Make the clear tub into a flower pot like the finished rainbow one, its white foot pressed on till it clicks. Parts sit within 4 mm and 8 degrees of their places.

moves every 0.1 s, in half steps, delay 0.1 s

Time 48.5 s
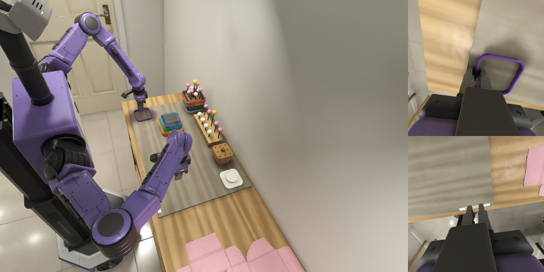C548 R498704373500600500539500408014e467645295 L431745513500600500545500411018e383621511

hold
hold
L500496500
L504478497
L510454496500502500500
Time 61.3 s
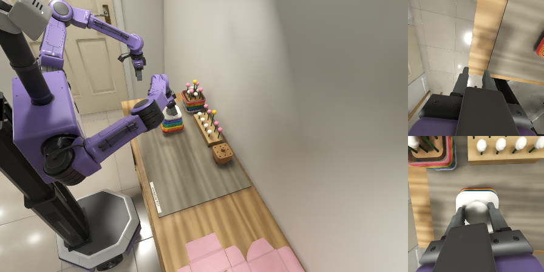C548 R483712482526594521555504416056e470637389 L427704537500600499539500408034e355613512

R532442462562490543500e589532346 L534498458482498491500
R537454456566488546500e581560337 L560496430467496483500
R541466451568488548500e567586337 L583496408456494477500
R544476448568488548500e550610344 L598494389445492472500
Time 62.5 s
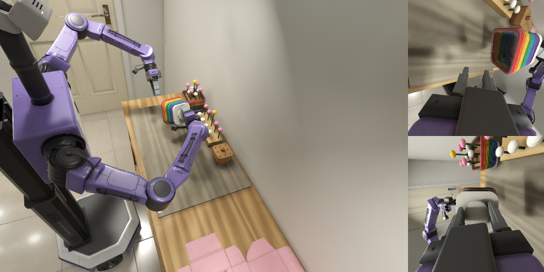C548 R500697461467531589527594477056e485676335 L462701496532573439534431436034e367630520

R558480430570490548500e458598515 L612480377434490466500
R556480432568490548500e462580530 L607480386438490467500
R552482435564492545500e474556539 L598480393443490471500
R544486444553494538500e482538537 L583484412452490475500
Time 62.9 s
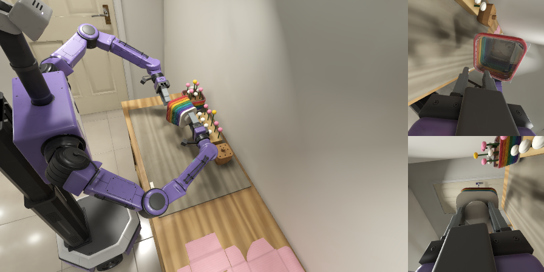C548 R509694451459491591504599512056e479691335 L478698478544543422524410463034e376642521

R536490456541494528500e490522536 L564488431460492480500
R522492472527496518500e494512527 L541492455473494486500
hold
hold
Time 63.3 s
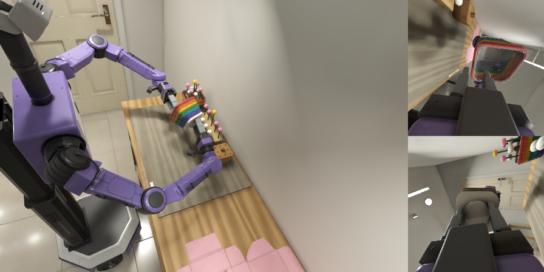C548 R515692443460463584487593535056e477695340 L489696466551520416515402485034e384652520

hold
hold
hold
L506502489
L515506477
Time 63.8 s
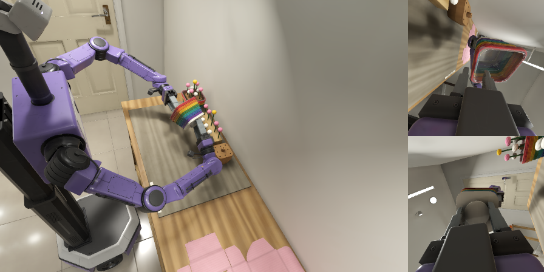C548 R515692443461460583486592538056e477695342 L490696465552517416513402488034e385654520

L524508462
L529510453
L529510453
L524508460
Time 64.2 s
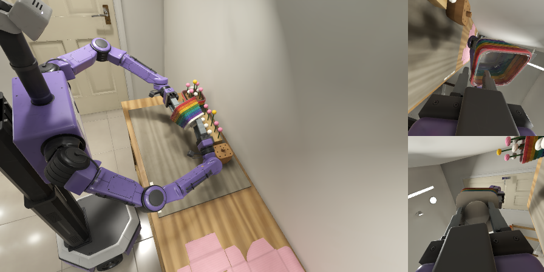C548 R515692443461460583486592538056e477695342 L493697460552517416513402488034e388655518

L516504473
L508502485
L503500493
hold
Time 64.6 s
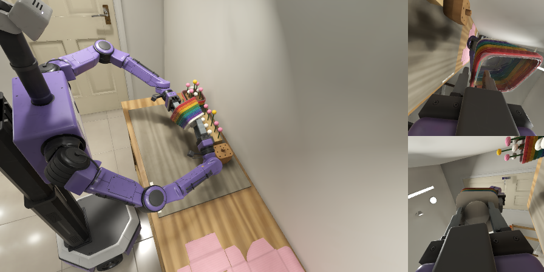C548 R515692443461460583485592538056e477695342 L496698455552517416513402488034e391656516

hold
hold
L500500500500500500476
hold
hold
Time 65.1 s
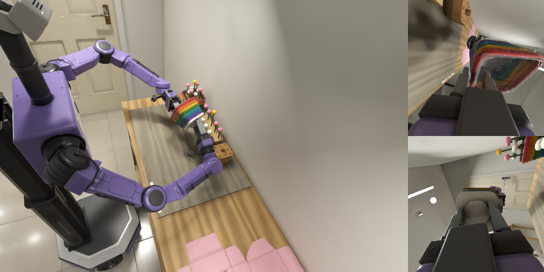C548 R515692443461460583485592538056e477695342 L496698455552517416513402488033e392656516

L500500500500500500497
hold
hold
R498498498502500500520
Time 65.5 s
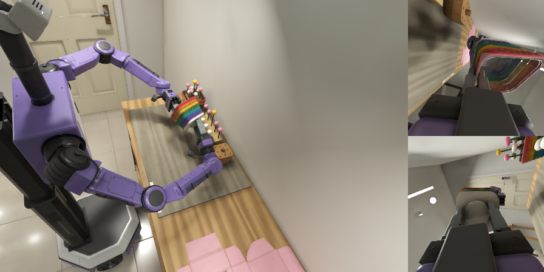C548 R515692443461460583486592537056e477695341 L496698455552517416513402488011e392656516

hold
hold
R500500500
R505504491
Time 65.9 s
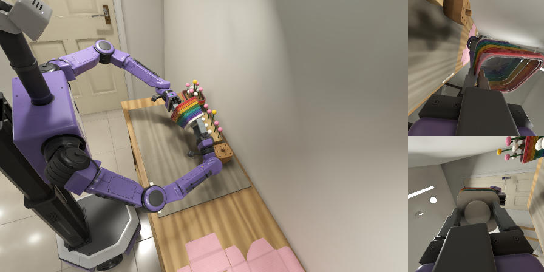C548 R515692443461460583486591538076e477695341 L496698455552517416513402488011e392656516

R512512476
R517522453493500497500
R517530428483500493500
R509530414467500485500 L497502496505502503500
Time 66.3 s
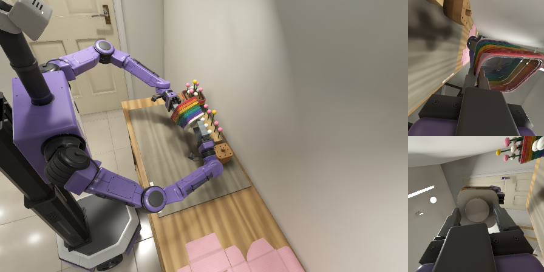C548 R517694439460461583486592537076e477695341 L496698455552517416513402488011e392656516

R495526408452500475500 L493510495514506510500
R482522410440498469500 L488520490527512518500
R474518411434498466500 L482534489541516528500
R472518411430498465500e489410382 L478542489550520537500
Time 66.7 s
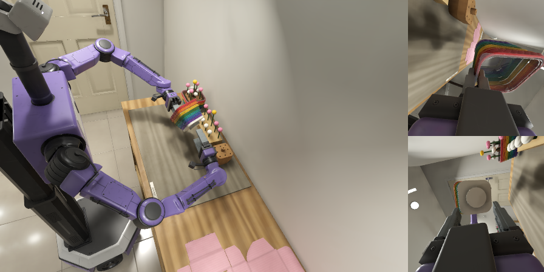C548 R516698426457486589497599514076e477689326 L495700454548526416518404480011e393653515

R471518409430500465500e483412393 L476548490560522543500
R473516407429500463500e477416406 L472550492564522547500
R475516405429498463500e473418417 L472550492566524546500
R476514403429498463500e471428430 L471548497568524546500
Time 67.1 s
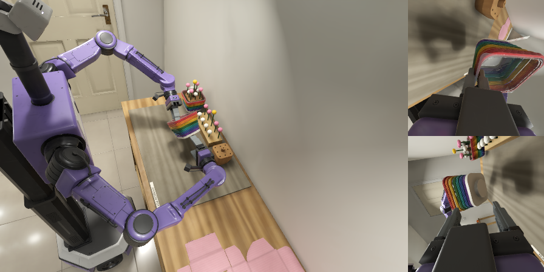C548 R512700413458525587514597479076e475676309 L492707452530558424533419451011e400639508

R476514403428498465500 L469548499568524546500
R478512402428498465500 L470544501568524546500
R478512400428498465500 L469542499566524546500
R480510400429498463500 L473544498559520541500
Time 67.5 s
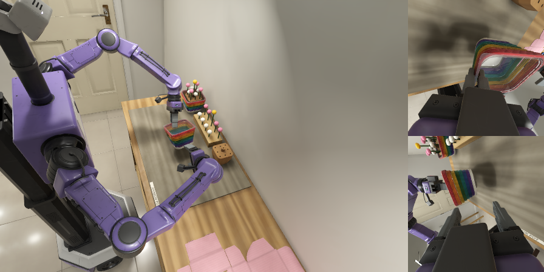C548 R508702399465562570531579446076e471666299 L487715452505585447540450423011e410628492

R480510398429498463500 L480554499548516533500
R480506398429500463500 L486558500532510521500
R479504396430500465500 L492554501
R482502400430500465500 L496540501507504505500
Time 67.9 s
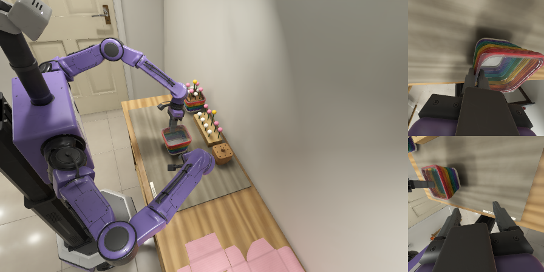C548 R505704384479588543543548423076e467660293 L484722452486594470540477411011e419628477

R485500405434500466500 L498524500
R487498417441498471500
R489498431454498477500
R492498451465498485500
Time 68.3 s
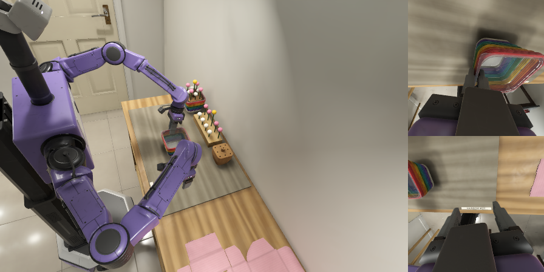C548 R502704370495599512548513413076e464657291 L484726452484595472539480410011e421631475

hold
R498500488489500496500
R499500496
hold
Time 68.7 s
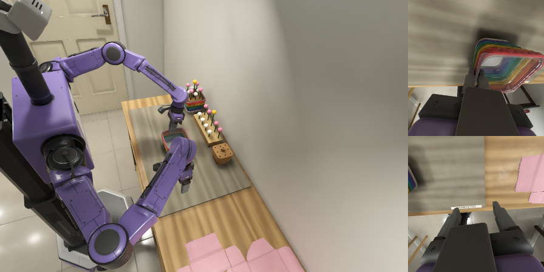C548 R502704365500600501548501412076e463657290 L484726452484595472539480410011e421631475

hold
R500500500500500500464 L500504498500500500523
hold
L500502500
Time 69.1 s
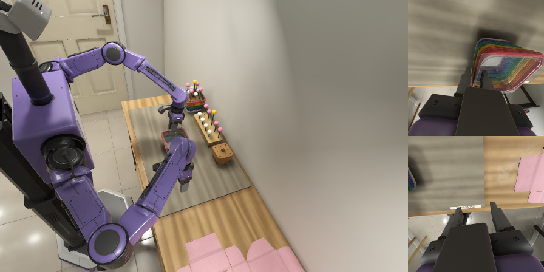C548 R502704365500600500548500412049e463657290 L484726452484595472539480410034e421631475

hold
R501500504 L500496502
R513502518502500498500 L503480506
R528508538501500496500 L504460514
R551514565505500493500e549520553 L495440529502500500500
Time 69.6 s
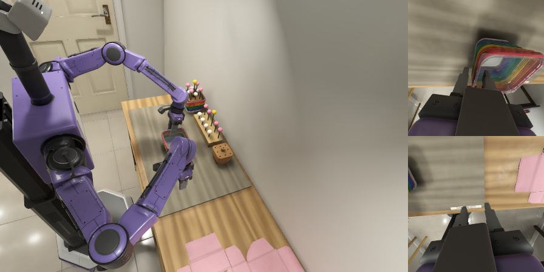C548 R502704365500600500548500412040e464657291 L484726452484595472539480410034e421631475

R571520590505500491500e564530573 L479430548506500497500
R584522608506500489500 L454434570509498494500
R592524621508500487500 L429446586515498492500
R595526627510500484500 L410456597517498491500e417408541
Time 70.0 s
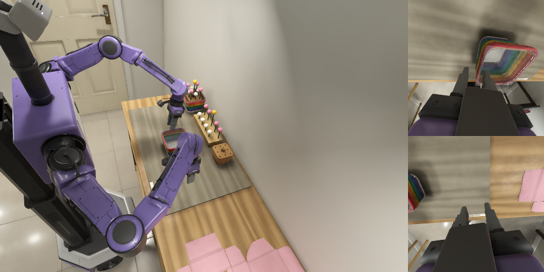C548 R511706376504600502548500412040e472660300 L482717457486595474539481410034e417624477

R597526628510500484500 L401462601519498491500e409412537
R599526628510500484500 L397462602519498491500e404418533
R599526628510500484500 L397464603521498491500e403424526
R601526628509500482500 L397464603521498491500
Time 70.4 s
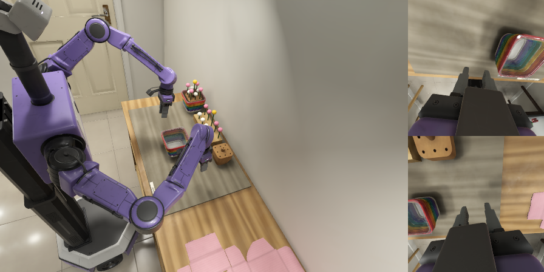C548 R525710394510599506548500412040e482664316 L469711472491598482539487409034e404611483

R599524628509500482500e525526632 L397466602521500491500
R599524628509500482500e516522637 L400472597519500491500
R597526626509500482500e509514644 L407478590517500493500
R589536615508500485500e498512640 L423488575515498494500
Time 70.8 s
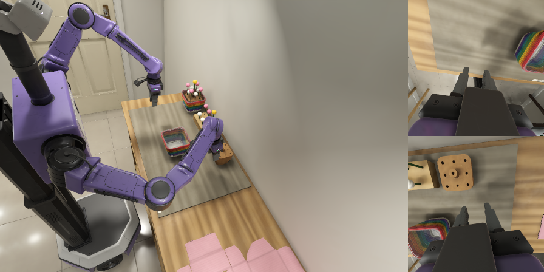C548 R540714413518598510548500412040e487668336 L455706487497600492539494408034e389601486

R576544597506500487500e490510627 L440494558512498496500
R555552568504500489500 L464498538
R533554541
R517542520
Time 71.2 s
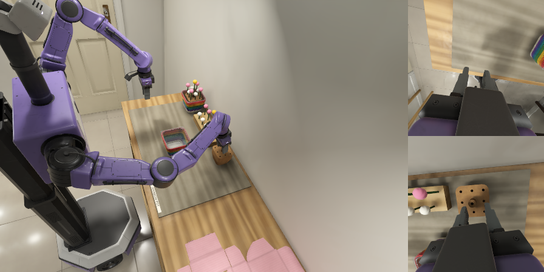C548 R552720428523596513548500412040e487669356 L445704497500600499540499408034e380597487

hold
R504512501 L498498500
hold
R500502500
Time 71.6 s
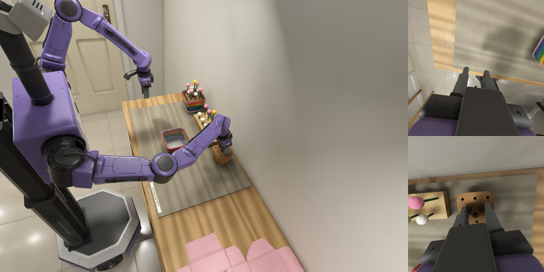C548 R554725431525596514548500412040e486671359 L444704498500600499540499408034e379596487

hold
R500500500500498500473 L500500500
hold
hold
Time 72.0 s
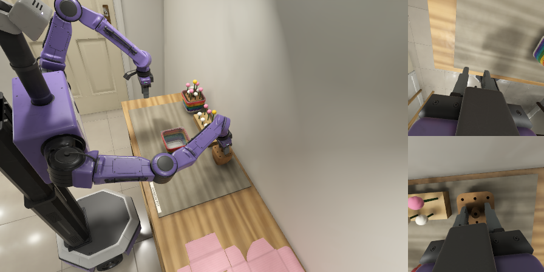C548 R554725431525596514548500412035e486671359 L443704498500600499540499408034e379596487

hold
R500496500
R498476500
R492452501
R476420504e506476477
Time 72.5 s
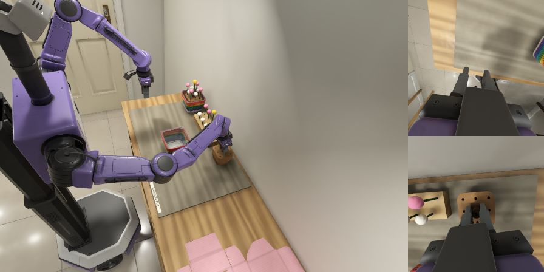C548 R554725431525596514549500413019e486671359 L444704498500600499540499408034e379596487

R453398508e509472468
R423394510
R397398514
R377408518
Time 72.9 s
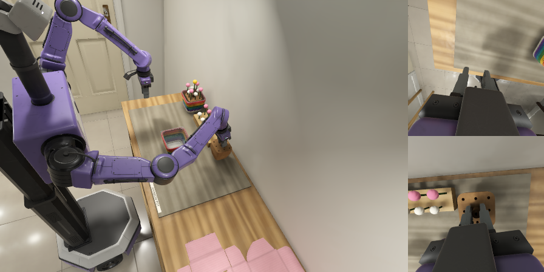C548 R549713432525596514549500413019e487667355 L444704498500600499540499408034e379596487

R365416519e507468465
R359420520e504470475
R357426521
R354444521
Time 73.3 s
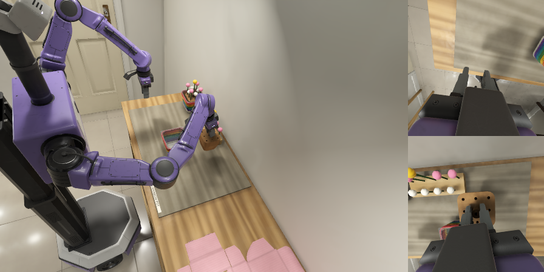C548 R531699435526596514549500413019e488662349 L444704498500600499540499408034e379596487

R350470522e501474496
R349494520e501484504
R357510519e500492510
R379516515
